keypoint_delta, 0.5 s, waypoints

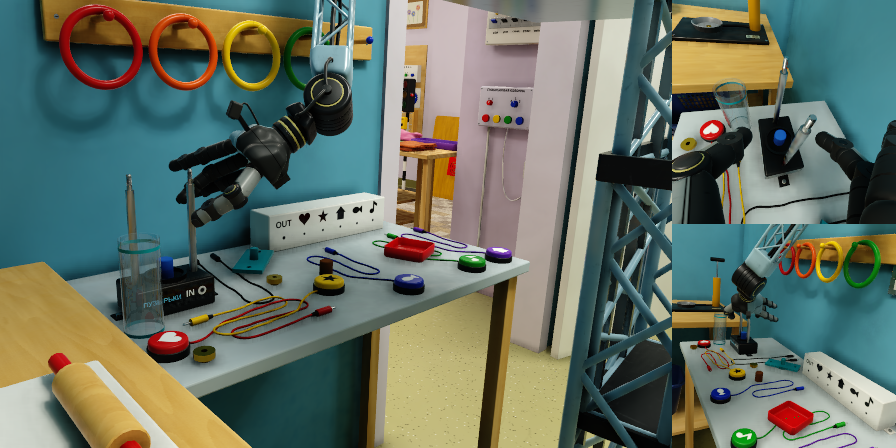R -222 200 882, -76 57 -31, -44 -11 89, 83, tips 0 -54 176, 30 125 157, 0 52 178, -30 123 159. Camera 370, 1 25 97, 100 -3 0

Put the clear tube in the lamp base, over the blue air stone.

R446431513621552488531554461t500492500i500500500m500507500r500502498
